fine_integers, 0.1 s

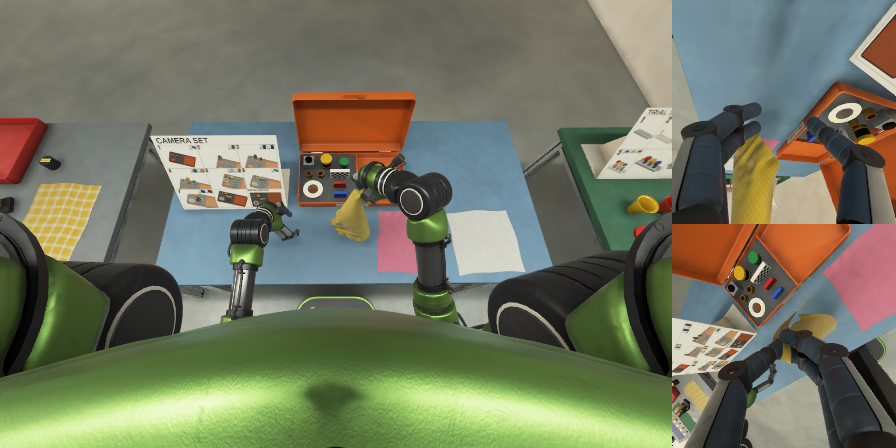R 420 -71 352, 33 17 -93, -57 -75 -34, 0, tips 0 -4 146, 12 3 147, -12 6 148. L 402 152 152, 17 -37 -91, 96 28 7, 50, tips 0 34 145, 12 -33 147, -12 -33 147. Base. Head 0 69. Camera 87 0 953, 36 0 -93, 0 -100 0
42036,-7133,35196,-26804,9465,-3814,0,0,-403,14608,1152,347,14690,-1151,566,14823,40237,15193,15225,16664,21987,-2694,4956,0,3385,14533,1151,-3265,14652,-1152,-3297,14658,0,0,0,4,11986

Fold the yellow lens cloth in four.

42033,-7132,35202,-26802,9465,-3813,0,0,1095,13849,1152,-774,14133,-1151,-815,14188,40238,15192,15226,16664,21986,-2694,4997,0,3455,14509,1151,-3259,14672,-1151,-3251,14642,-13,5,0,1,11968
